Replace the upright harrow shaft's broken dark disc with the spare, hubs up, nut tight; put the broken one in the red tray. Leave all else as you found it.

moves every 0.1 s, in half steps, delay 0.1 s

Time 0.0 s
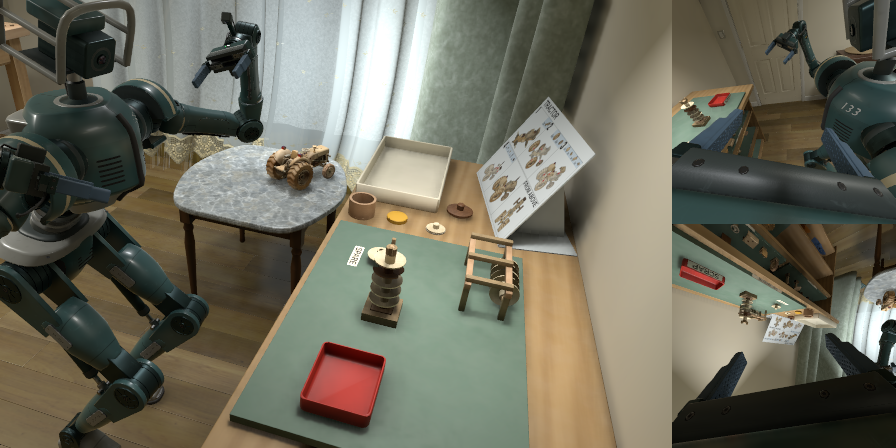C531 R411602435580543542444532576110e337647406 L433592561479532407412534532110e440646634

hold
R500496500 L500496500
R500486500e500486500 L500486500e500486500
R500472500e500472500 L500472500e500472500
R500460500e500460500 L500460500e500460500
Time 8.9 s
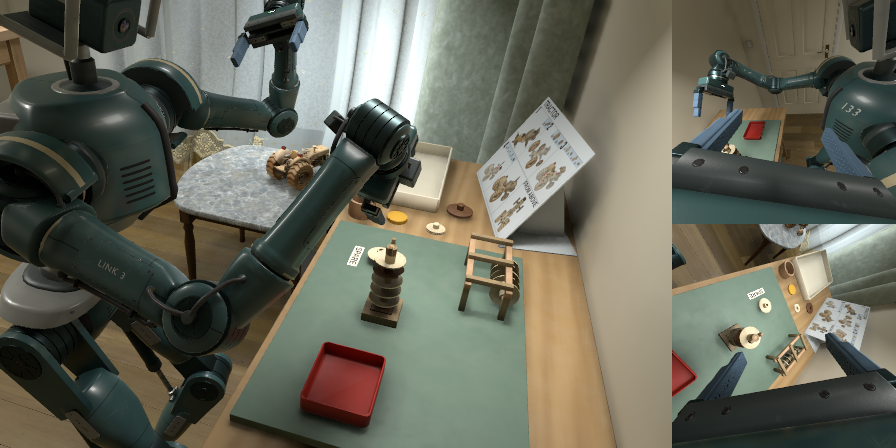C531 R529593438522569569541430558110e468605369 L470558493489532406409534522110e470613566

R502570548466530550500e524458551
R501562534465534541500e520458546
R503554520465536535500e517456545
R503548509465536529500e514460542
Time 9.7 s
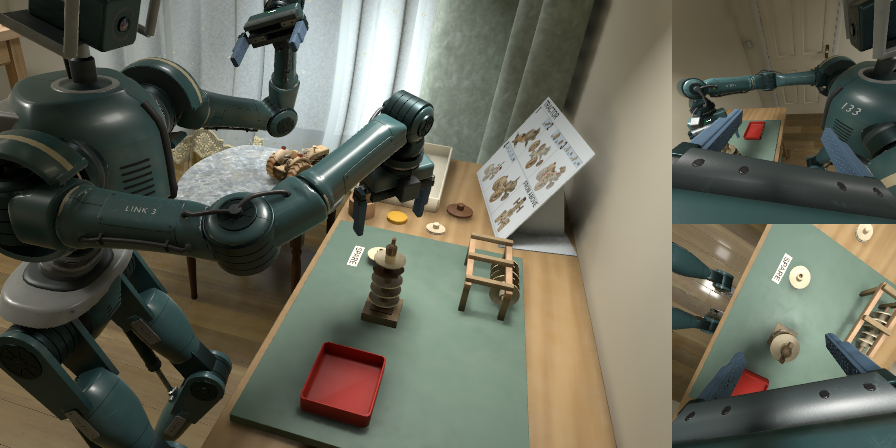C531 R531615447501598522590490541110e476588388 L470558493489532406409534522110e469612566

R506512487476528504500e503476527
R504508488480524503500e501482521
R504504488484520501500e499486517
R505502490487516500500e501488515
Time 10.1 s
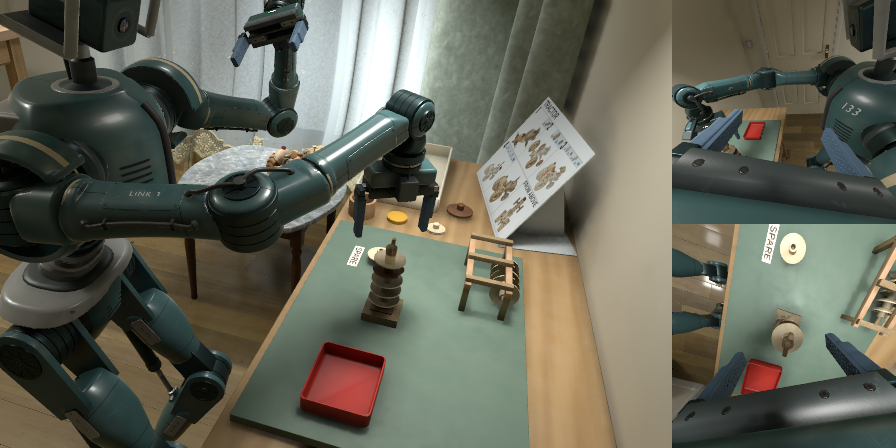C531 R532618445500600505597499523110e477583394 L470558493489532406409534522110e469613566

R502502493492510501500e498492507
R501500496
hold
R500500500500500500500
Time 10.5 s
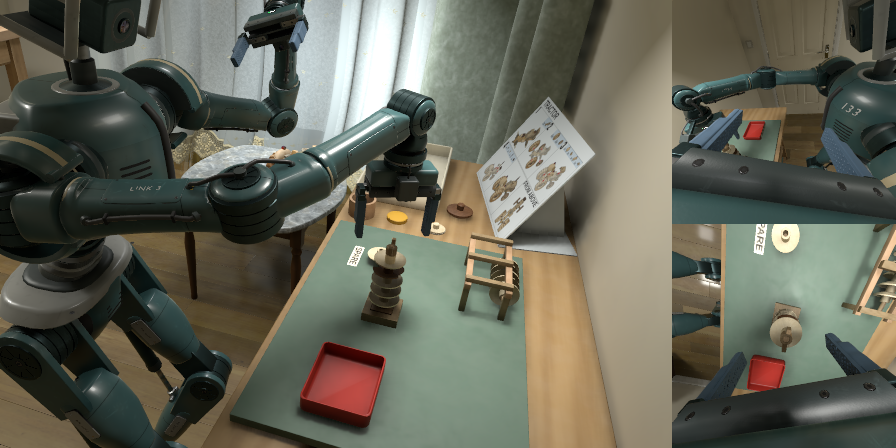C531 R532618443500600500598500517110e477581396 L470558493489532406409534522110e470613566

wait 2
R503506501500500500460 L509506495501496502460
R503514503500500500460 L522514490501492504460
R503524503500500500460 L538528483504486507460
R504528501500500500460 L553540476505480509466
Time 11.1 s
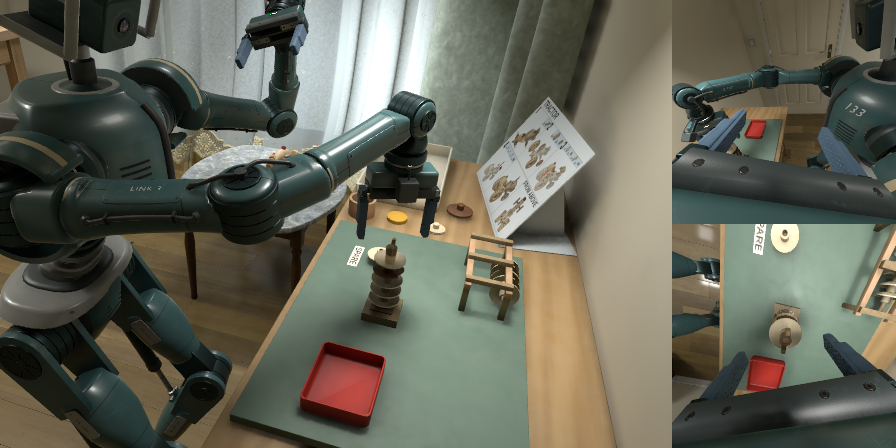C531 R533620444500600500599500517096e477582396 L473560492492532406407533519092e469614567

R504530501500500500460 L562548471506476511500
R503528501500500500460 L564552470506476511500
R500520500500500500460 L562556471506474511500
R500512500500500500460 L560558471505474513500
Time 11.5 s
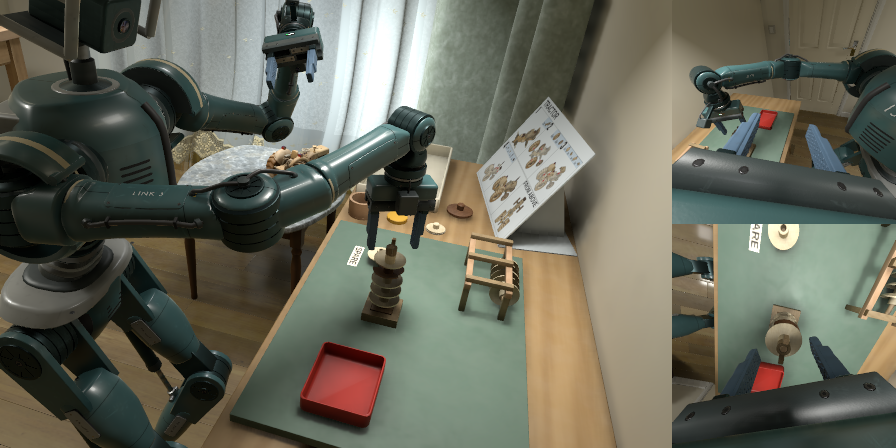C531 R533625444500600500599500517064e477585396 L484570486504536407404526506062e467617567

R500506500500500500460 L559560474506472513500
R500502500500500500460 L557564474506472513500
R500500500500500500463 L553568476506472513500e490522495
L549570477506472513500
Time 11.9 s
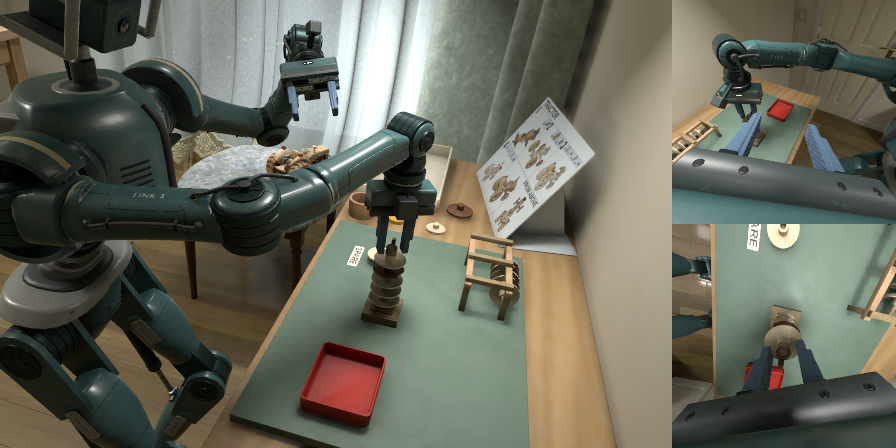C531 R533627444500600500599500517024e477585396 L498585480520542411402516485062e464622567

L545572478506472513500
L542574481507470515500
L539576485507468515500
R500500500500492500500 L533576487507468515500
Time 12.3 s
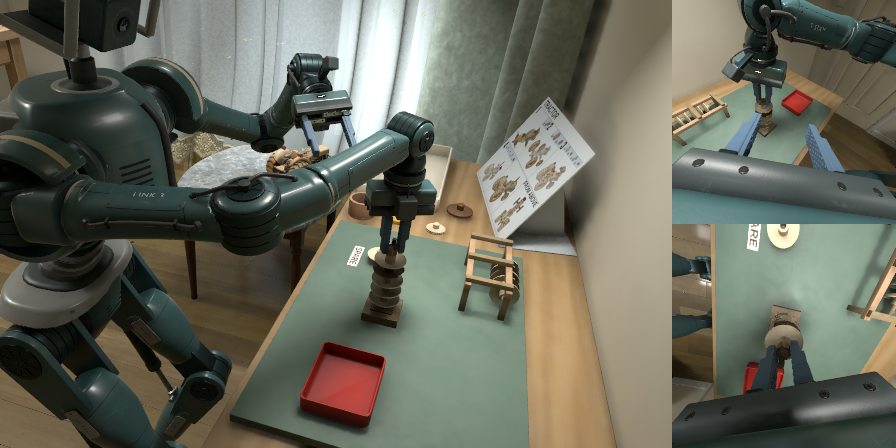C531 R533627444500600500599500517019e477585396 L507598476532547418406508468062e462625567

R500500500500454500500 L527572491507472515500
R500500500500412500500 L520562495506476513500
R500500500500392500500 L512542498505482509500
R500500500501388502500 L506526498504488505500
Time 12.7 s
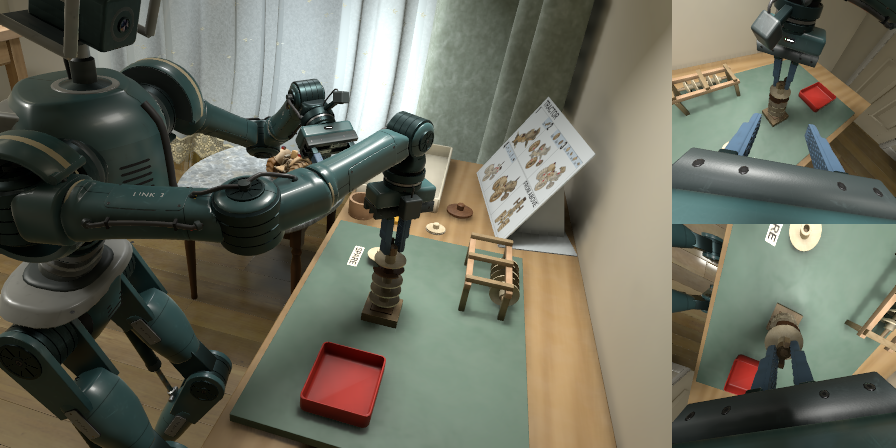C531 R533627444500600500588500548019e477585396 L512613474543555428414501450062e461629565

R500500500501388502500 L502512499
R500500500501386502500
R500500500498388501500
R500500500498388501500
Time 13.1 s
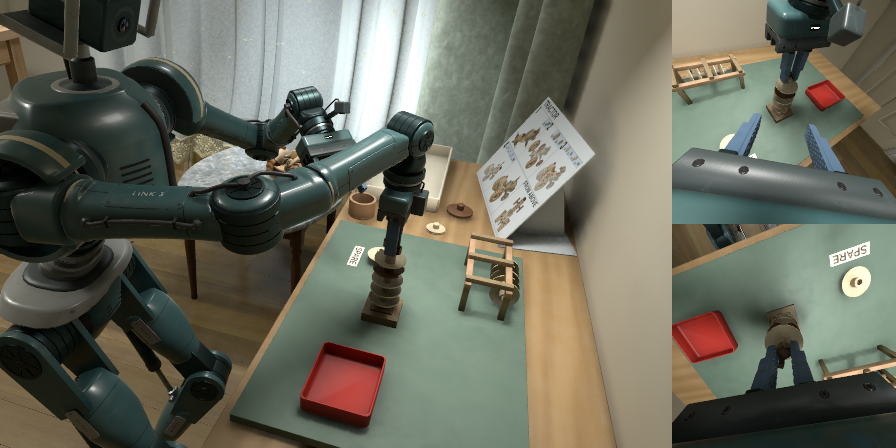C531 R533627444500600500524500597019e477585396 L513617473545557431416500445062e461630565

R500500500501388502500
R499500498501388502500
R499500498501386502500
R500500500498386501500
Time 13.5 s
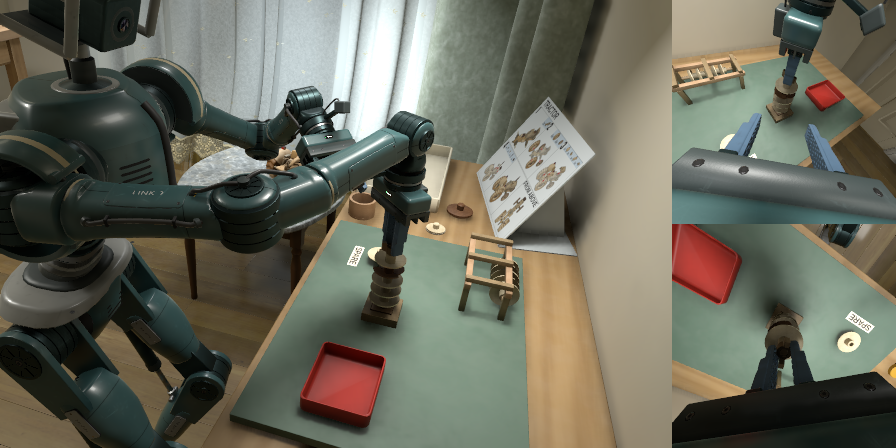C531 R533627444500600500445500584019e477584395 L513617473545557431416500445062e461630565

R500500500498386501500
R500500500500388500500
R500500500501388502500
R500500500501386502500
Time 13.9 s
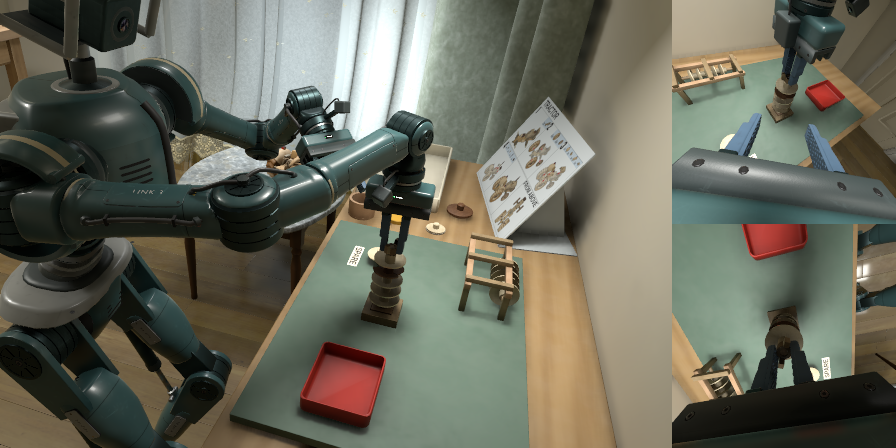C531 R533626444500600500400500506019e477584395 L513617473545557431416500445062e461630565

R500500500499386503500
R500500500499386503500
R500500500501386502500
R500500500501386502500
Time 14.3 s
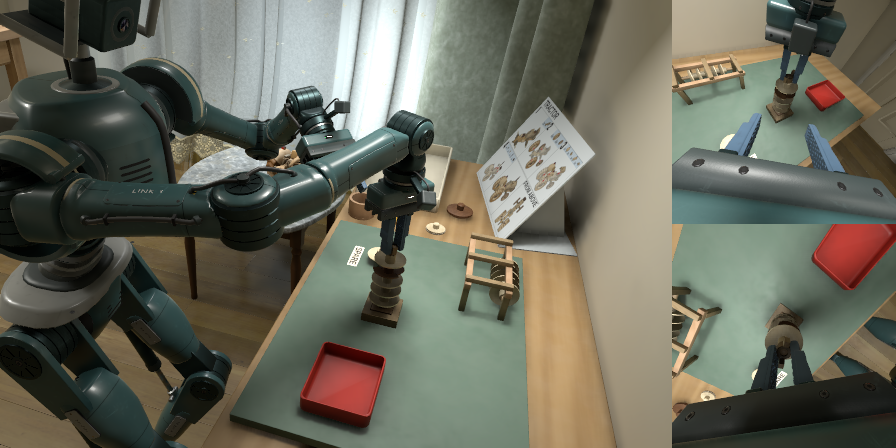C531 R533626444500600500422500438018e477583396 L513617473545557431416500445062e461630565

R500500500501388502500
R500500500499388503500
R500500500498386501500
R499500498500394500500
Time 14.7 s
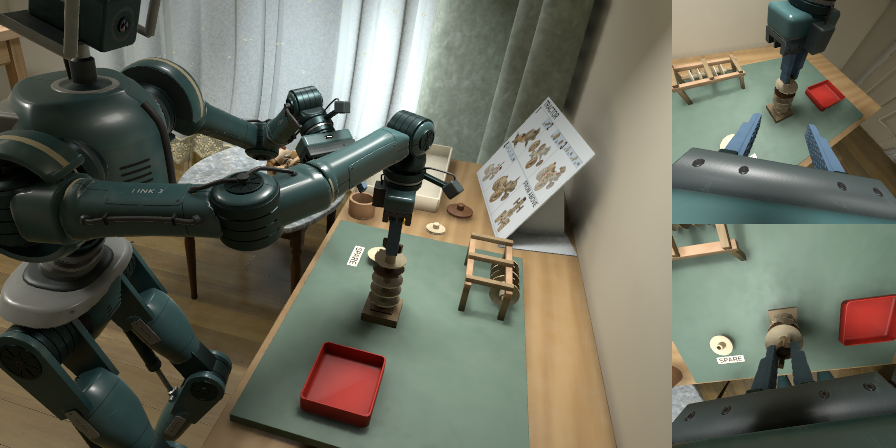C531 R534626444500600500493500400018e477583396 L513617473545557431416500445062e461630565

R499500498500432500500
hold
R500502500498496501500
hold
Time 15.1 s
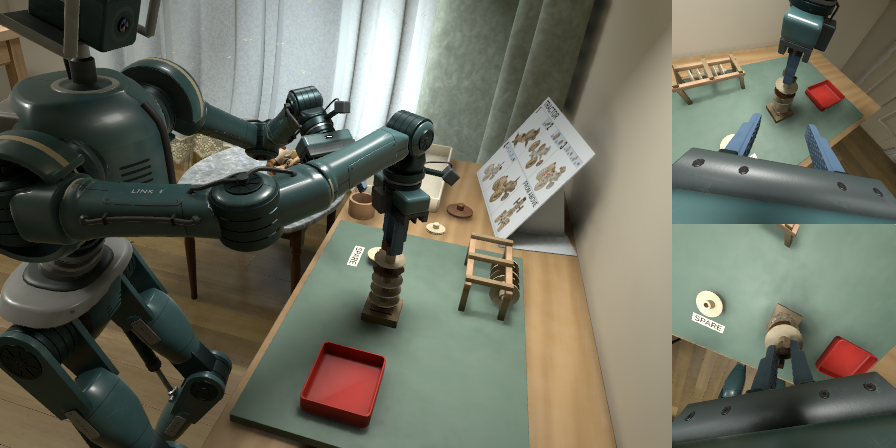C531 R533626444501600501542500409018e477583395 L513617473545557431416500445062e461630565

hold
R499500498498516501528
R499500498498536501500
R500500500500566500500
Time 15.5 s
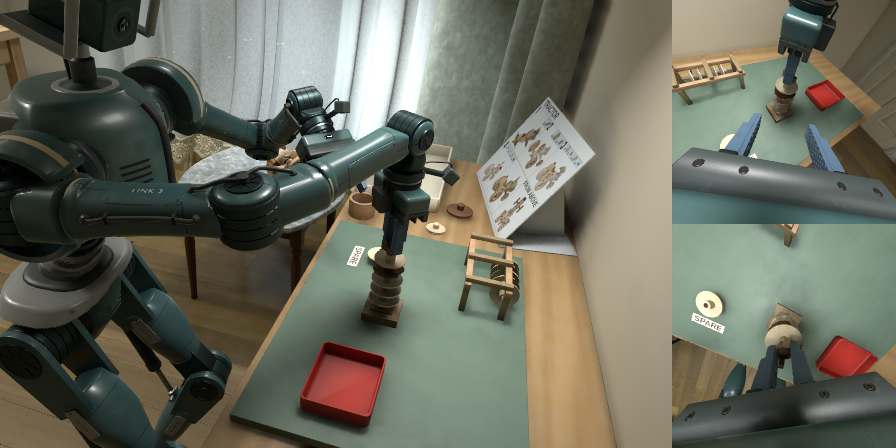C531 R533626444500600500539500408021e477583395 L513617473545557431416500445062e461630565

R501500502499590498500
R500500500499602498500
R500500500499604498500
R500500500500604500500e501508504
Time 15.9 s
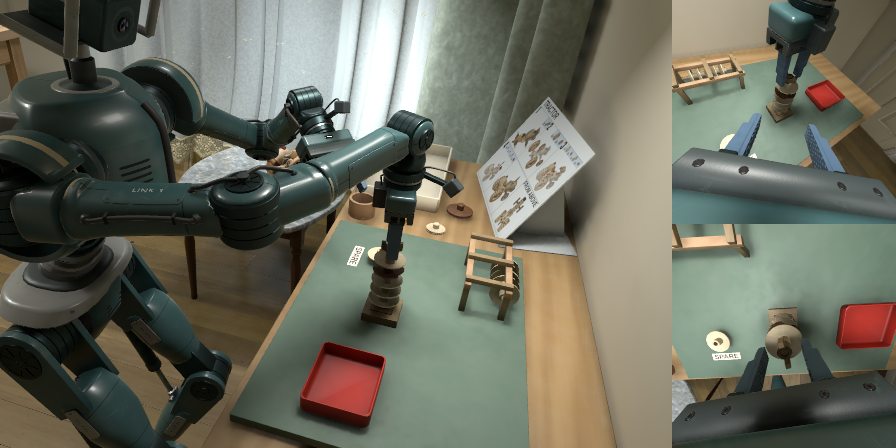C531 R533626444500600500480500402046e477583396 L513617473545557431416500445062e461630565

R500500500500606500500
R500502500499606498500
R500500500499604498500
R500500500499606498500
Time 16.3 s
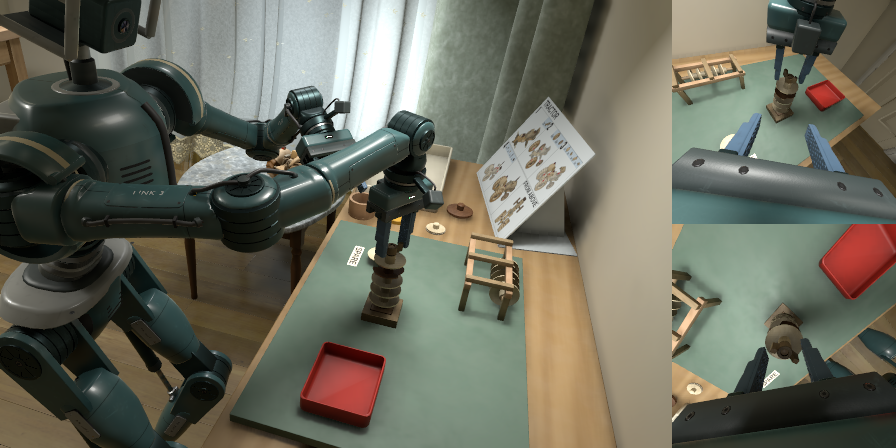C531 R533626444500600500417500444046e477584396 L513617473545557431416500445062e461630565

R500500500499606498500
R500500500499604498500
R500500500499606498500
R500500500499606498500
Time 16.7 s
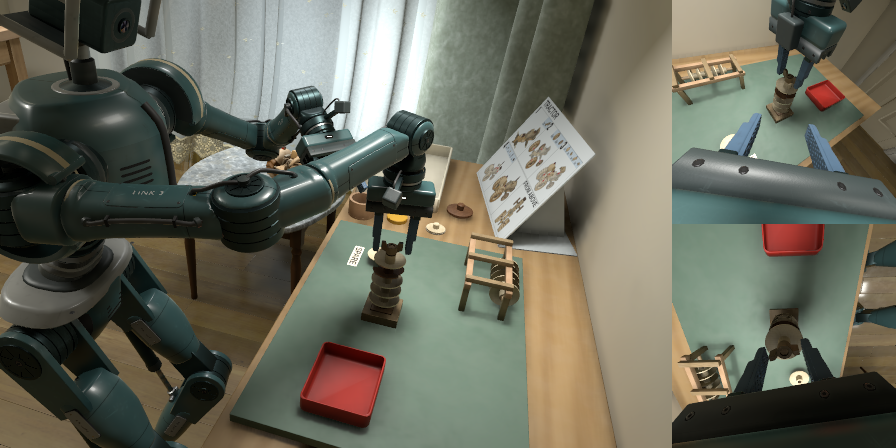C531 R533626444500600499404500527046e477584396 L513617473545557431416500445062e461630565

R500500500500604500500
R500500500502604499500
R500500500499604498500
R500500500499604498500
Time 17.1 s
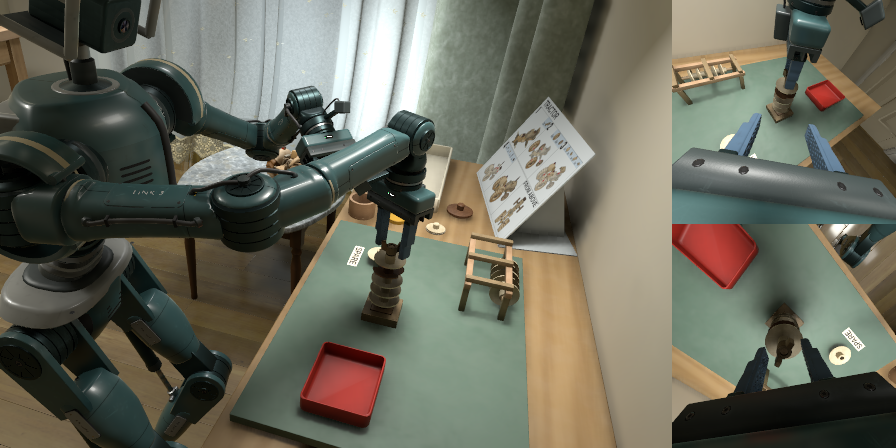C531 R533626444500600500442500581046e477584396 L513617473545557431416500445062e461630565

R500500500499604498500
R500500500499606498500
R500500500499606498500
R500500500500604500500
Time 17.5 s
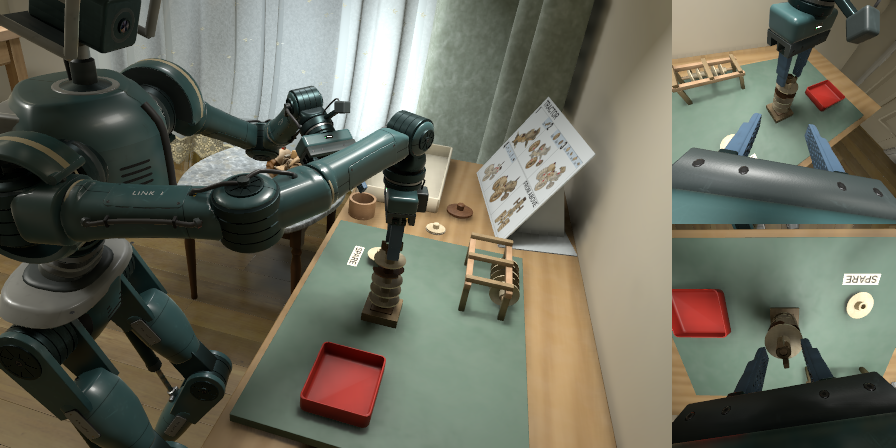C531 R533626444500600500515500599046e477584396 L513617473545557431416500445062e461630565

R500500500500606500500
R498500501499606498500
R498500501499604498500
R500500500499604498500
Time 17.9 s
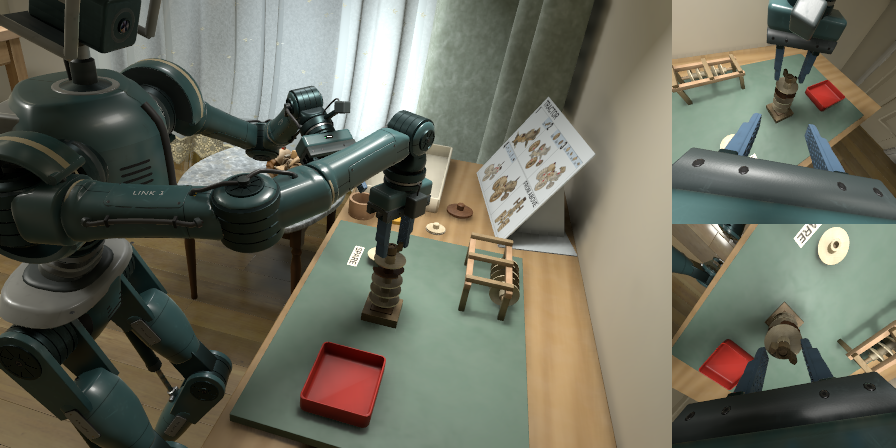C531 R533626444500600500580500560046e477584396 L513617473545557431416500445062e461630565

R502500499500598500500e502510506
R500500500500562500500
R500500500500524500500
hold
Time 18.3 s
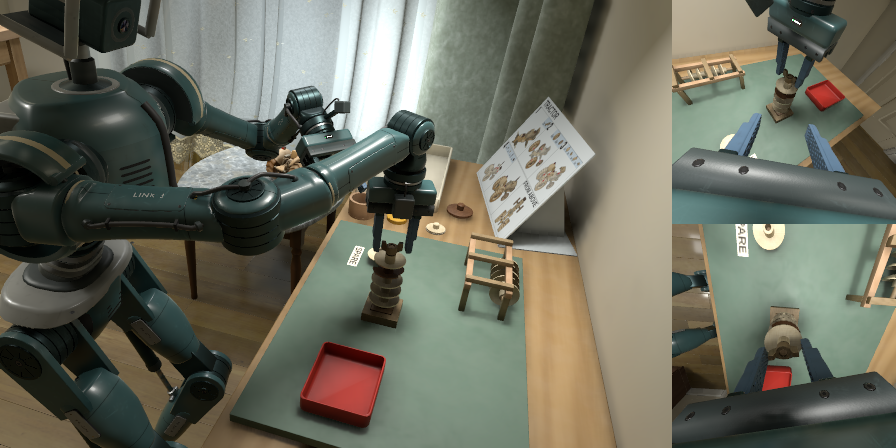C531 R533626444500600500600500500046e477586396 L513617473545557431416500445062e461630565

hold
R500500500500498500460
R500500500500500500460
R500500500500500500460
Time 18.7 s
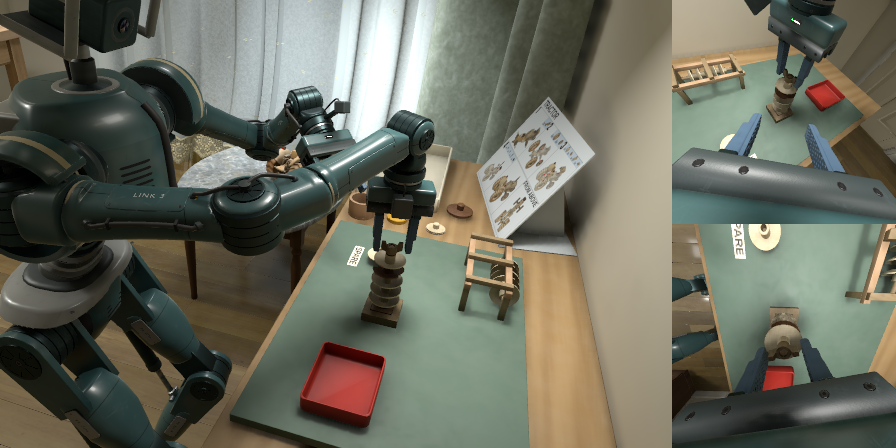C531 R533626444500600500600500498038e477586396 L513617473545557431416500445062e461630565

hold
R500500500500492500500
R500500500500456500500
R500500500500416500500
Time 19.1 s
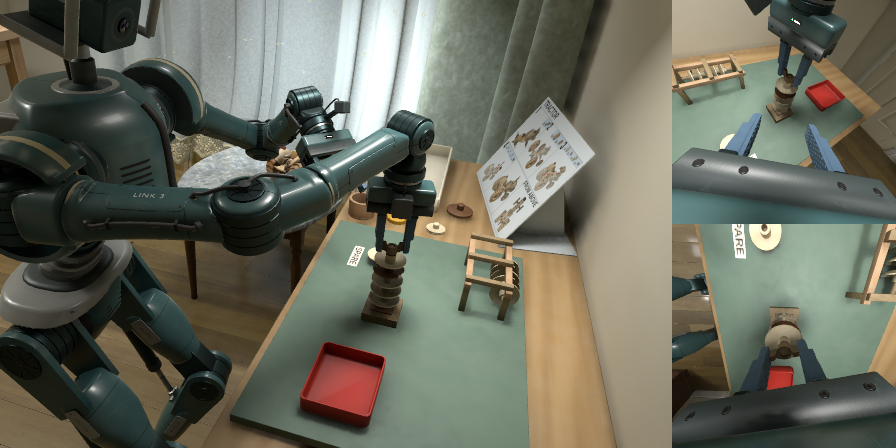C531 R533626444500600500600500500037e477586396 L513617473545557431416500445062e461630565

R500500500501396502500
R500500500501392502500
R500500500501392502500
R500500500501392502500
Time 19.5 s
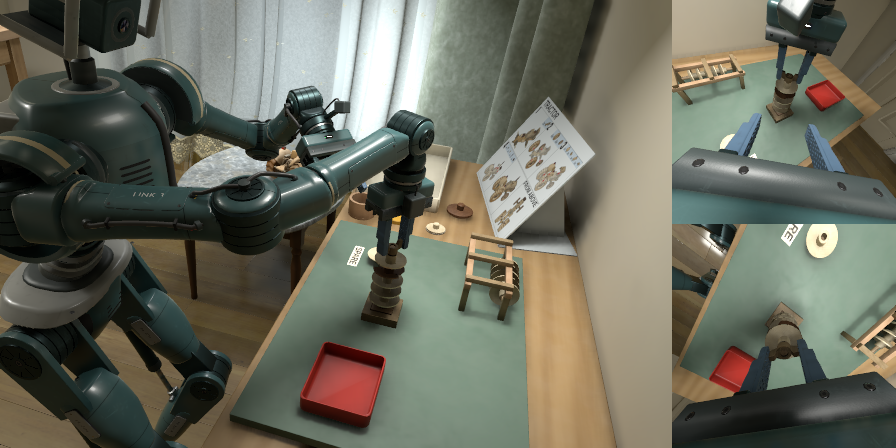C531 R533626444500600500577500564037e477585396 L513617473545557431416500445062e461630565

R500500500501392502500
R498500501498392501500
R498500501498392501500
R499500498499392503500
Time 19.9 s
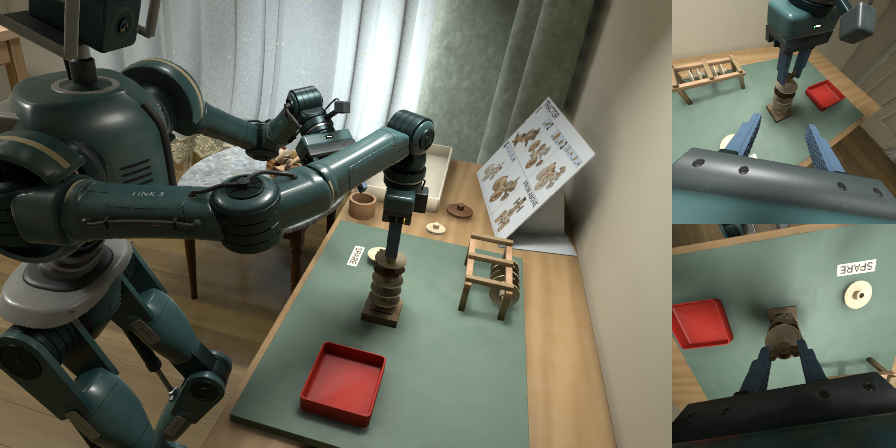C531 R533626444501600500498500600037e477584396 L513617473545557431416500445062e461630565

R499500498501392502500
R499500498501392502500
R500500500499392503500
R500500500498392501500
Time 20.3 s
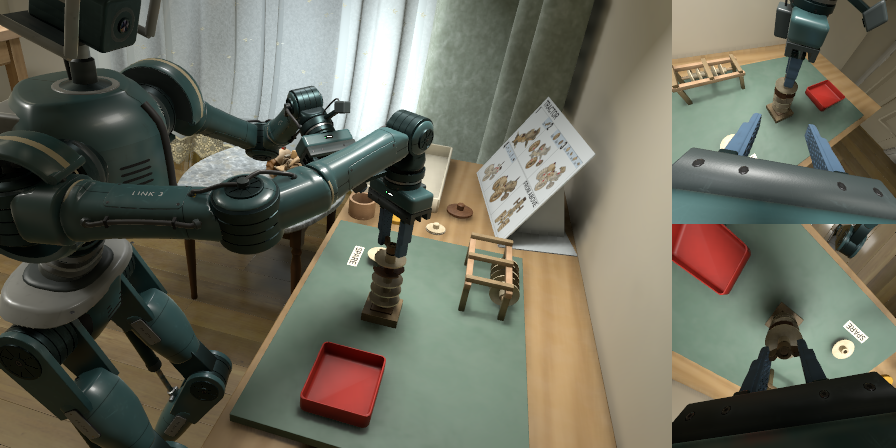C531 R533626444501600501435500576037e477584395 L513617473545557431416500445062e461630565

R500500500498392501500
R499500498501392502500
R499500498501392502500
R500500500498392501500
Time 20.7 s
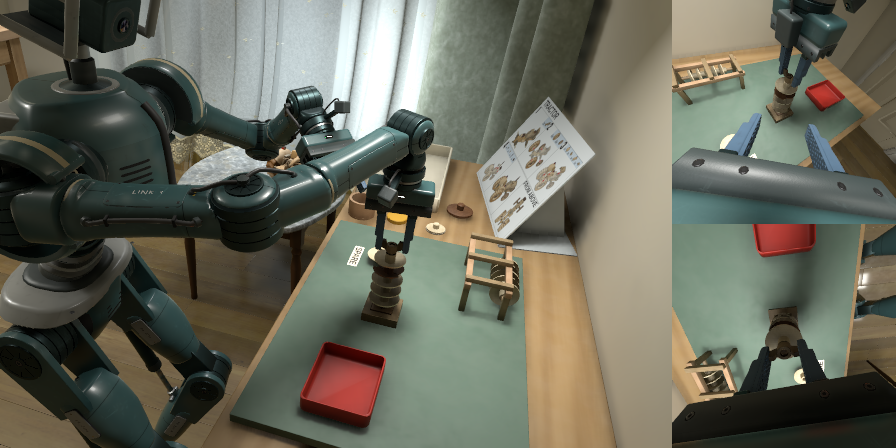C531 R533626444500600500400500506037e477584396 L513617473545557431416500445062e461630565

R500500500498390501500
R500500500498392501500
R500500500501390502500
R500500500501392502500
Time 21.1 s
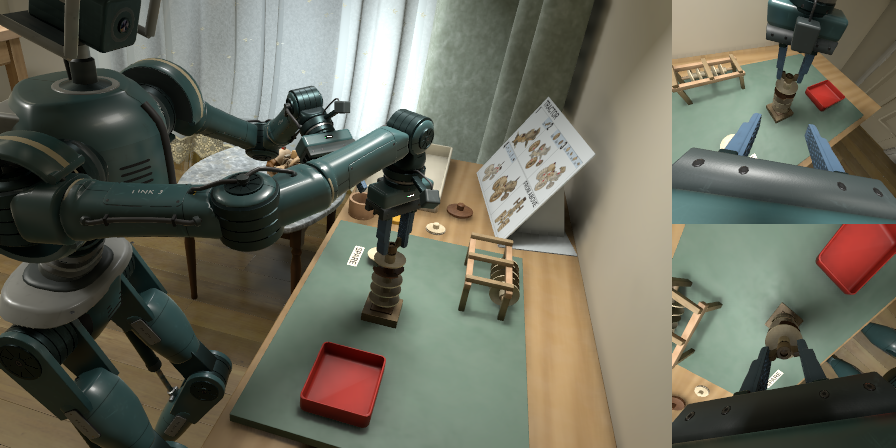C531 R533626444500600500426500433037e477583396 L513617473545557431416500445062e461630565

R500500500498392501500
R500500500498390501500
R499500498499392503500
R499500498501400502500
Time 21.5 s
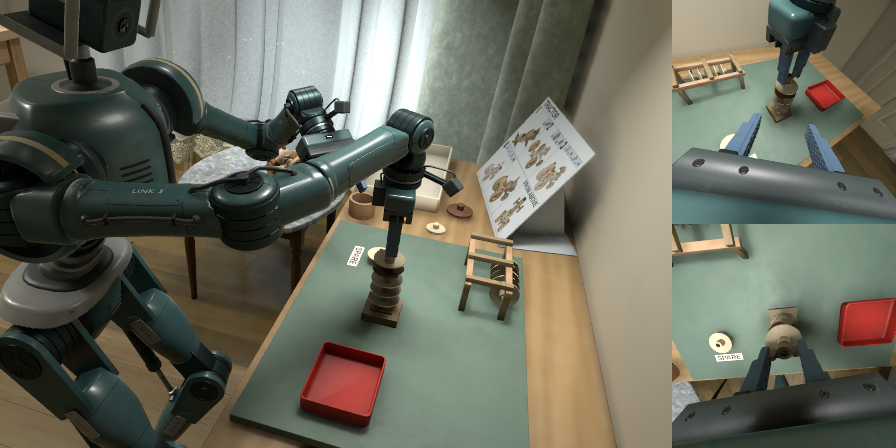C531 R533626444500600500496500400037e477583396 L513617473545557431416500445062e461630565

R499500498500436500500
R500500500498474501500
hold
hold
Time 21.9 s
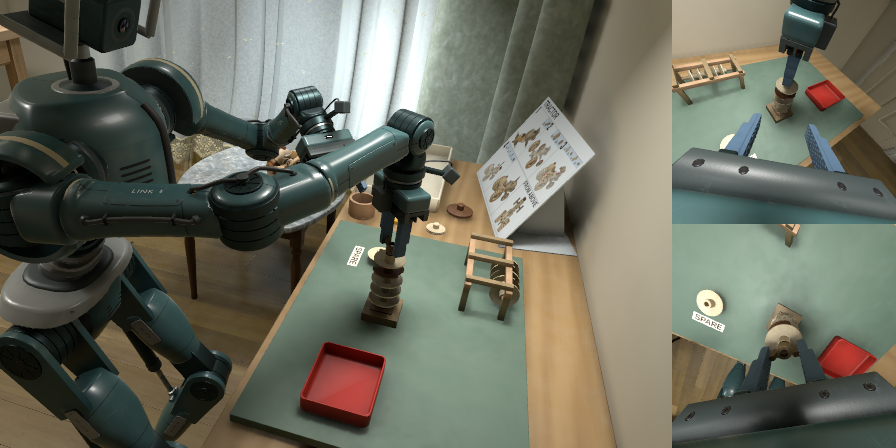C531 R533626444500600500543500410037e477583396 L513617473545557431416500445062e461630565

R499500498500516500510
R499500498499536498509
R500500500499568498500
R500500500497598499500
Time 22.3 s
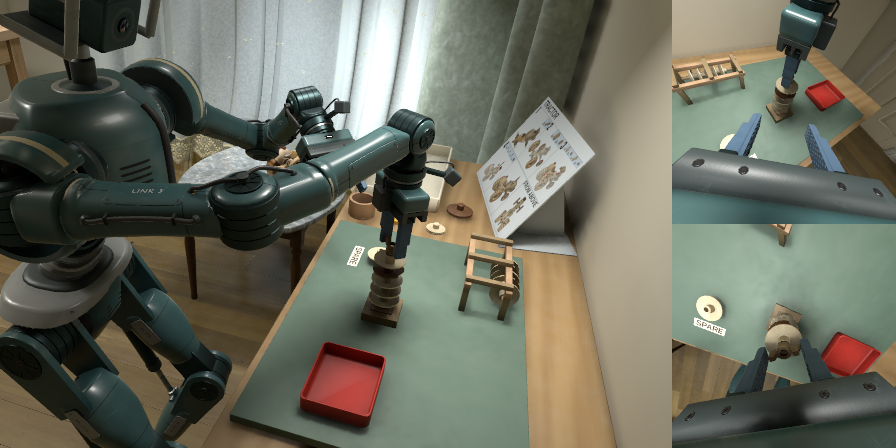C531 R533626444500600500532500405046e477583395 L513617473545557431416500445062e461630565

R500500500500612500500
R500500500500612500500
R500502500499614498500
R500502500499612498500
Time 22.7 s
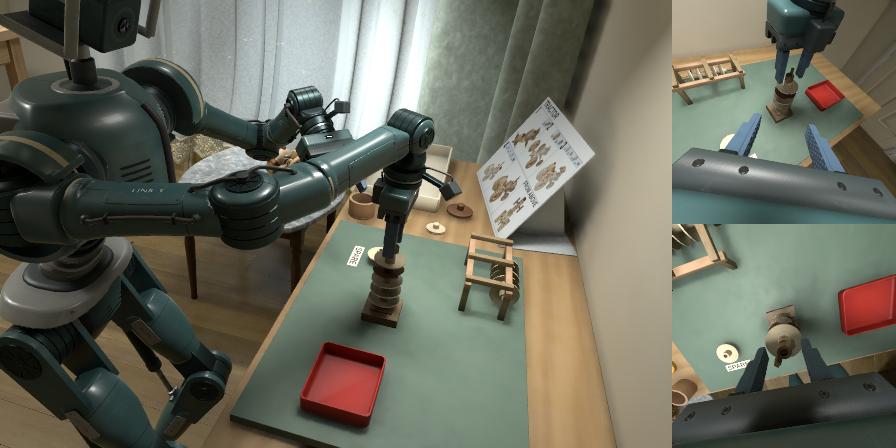C531 R533626444500600500448500414046e477583396 L513617473545557431416500445062e461630565

R500500500499612498500
R500500500499612498500
R500500500499612498500e500508500
R500500500501612497500
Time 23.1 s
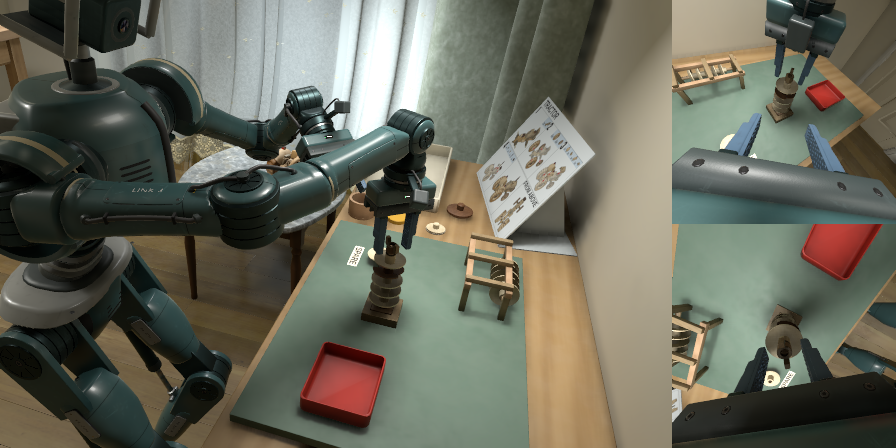C531 R533626444500600499405500470046e477583396 L513617473545557431416500445062e461630565

R500500500501614497500
R500500500499614498500
R500500500500612500500
R500500500500614500500
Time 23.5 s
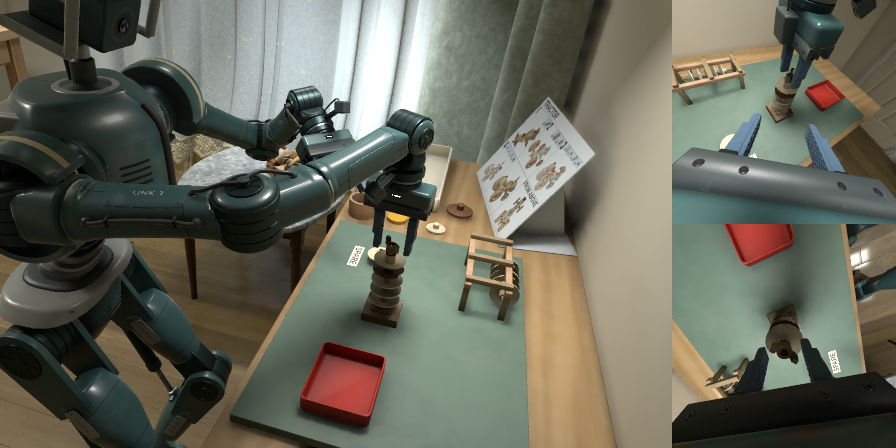C531 R533626444500600500413501550046e477584396 L513617473545557431416500445062e461630565

R499500498499612498500
R500500500499612498500
R500500500499612498500
R500500500499614498500
